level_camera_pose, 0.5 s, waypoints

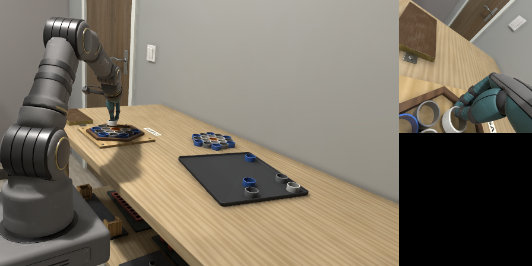R -288 327 1176, -1 100 6, 2 -6 100, 0, tips 12 36 104, 19 44 105, 3 44 105. Base. Camera 374, 3 28 96, 100 -10 0
R428582544499600506502494600000t500500500i500500500m500500500 B500500500

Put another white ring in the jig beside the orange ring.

R428583544500599512502488599000t502509497i499493497m500497499
